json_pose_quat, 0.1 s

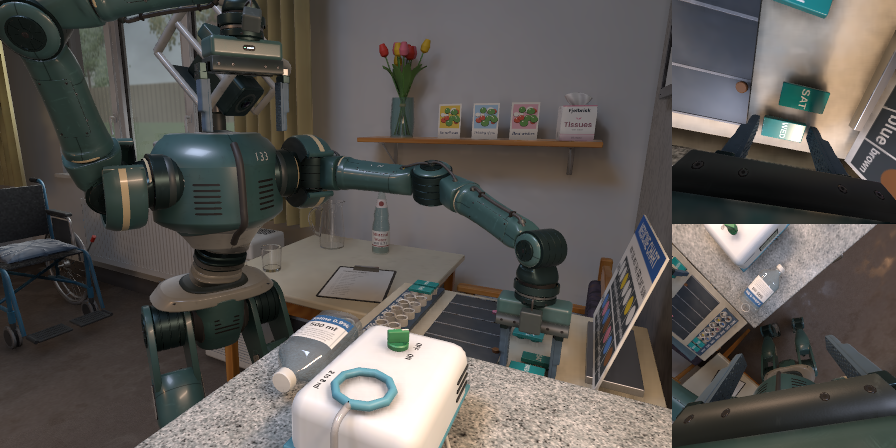R 347 -63 1284, 0 0 -100, 0 -100 0, 110. L 617 321 879, 0 0 -100, 90 44 0, 66. Base. Camera 999 -333 1287, -81 54 -23, 56 83 0
{"right": {"position": [0.347, -0.063, 1.284], "rotation": [0.001, -1.000, 0.000, 0.000], "gripper": 0.110}, "left": {"position": [0.617, 0.321, 0.879], "rotation": [0.000, 0.530, 0.848, 0.000], "gripper": 0.066}, "base": [0.000, 0.000, 0.000]}

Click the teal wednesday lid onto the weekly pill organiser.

{"left": {"gripper": 0.044}}
